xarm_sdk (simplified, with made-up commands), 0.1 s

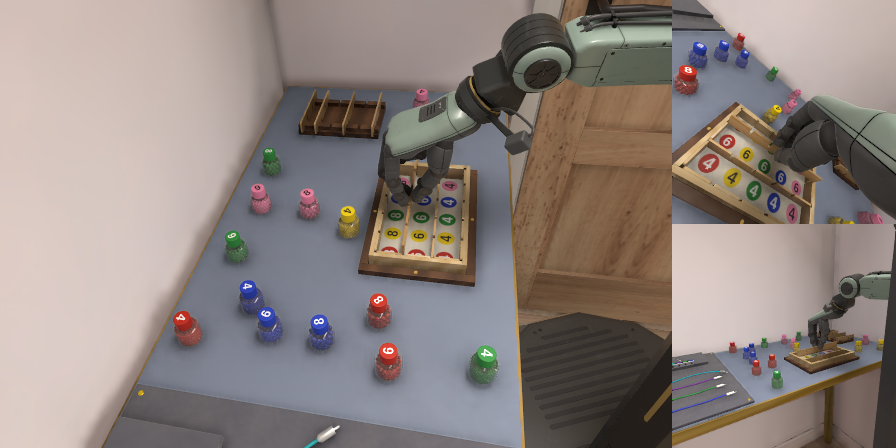R 195 399 56, 7 5 -100, 38 92 7, 0, tips 19 48 148, 30 65 150, 9 64 150, -14 52 68. Base. Camera -350 592 574, 70 -9 -71, -21 -97 -8
arm.set_servo_cartesian([194.7, 398.9, 55.7, 175.9, 2.5, 157.4])
arm.set_gripper_position(0)
arm.move_thumb(19.4, 47.7, 148.4)
arm.move_index(30.3, 65.0, 149.7)
arm.move_middle(8.5, 64.4, 149.8)
arm.move_ring(-14.1, 51.8, 67.8)
base.move(0.0, 0.0, 0.0)

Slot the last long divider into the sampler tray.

arm.set_servo_cartesian([194.5, 399.0, 54.6, 175.8, 2.0, 157.4])
arm.move_thumb(21.3, 65.6, 141.8)
arm.move_index(28.7, 57.5, 147.0)
arm.move_middle(7.1, 56.0, 145.6)
arm.move_ring(-14.2, 51.8, 67.9)
base.move(0.1, 0.0, 0.0)
